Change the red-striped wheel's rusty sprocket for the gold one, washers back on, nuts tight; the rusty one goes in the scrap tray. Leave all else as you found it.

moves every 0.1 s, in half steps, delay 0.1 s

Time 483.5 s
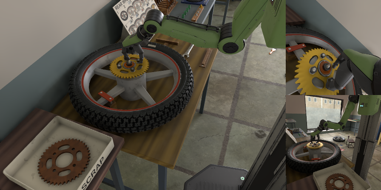C545 R483652459504600509410500544032t515511624i515573625m506543574r490540566e574616432

R476500516i500509500
R484500523503500499500t499505500i499513501
R493500526504500498500t498504500i498515501
R507502528505500496500t497503500i498510501
R517502522t494501500i498504500
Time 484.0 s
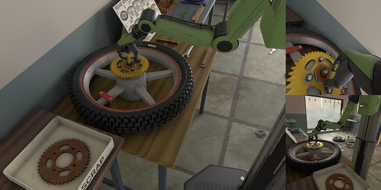C545 R478652462505599510410500544031t521517624i516583625m506544574r490540566e570615433

R524502510503500499500t492498500i499496500
R526502500503500499500t493495500i499494500
R522502490t495492500i500494500
R519502484500498500500t499490500
R515502479497500501500t501490501i501495500
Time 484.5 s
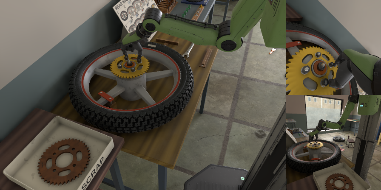C545 R483652464506599512410500544028t510520624i514583626m506544574r490540566e574615434

R508500476497500501500t504492501i502494500
R495500478496500502500t504497501i503493500
R484502481t503502500
R476502490497498501500
R475502499t501504499i501503500
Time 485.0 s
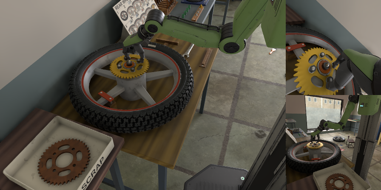C545 R483652459504600509410500544032t514511625i516573625m506544574r490540566e575616432

R474500508i500505500
R473498514t501507500i500509501
R476498523503500499500t500509500i499513501
R483498532504500500500t499510500i498517502
R496500540506500499500i498520502
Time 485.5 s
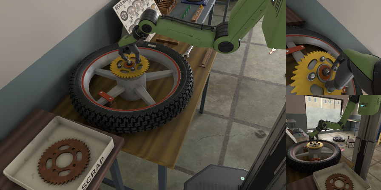C545 R478652461505599510410500543029t518516624i517575625m506544574r490540566e569615433

R515502540507500497500t496504499i497512500
R532498524507500497500t499498500i499500500
R538494507506500499500t499496500i499495500
R524496499i500493500
Rt500498500
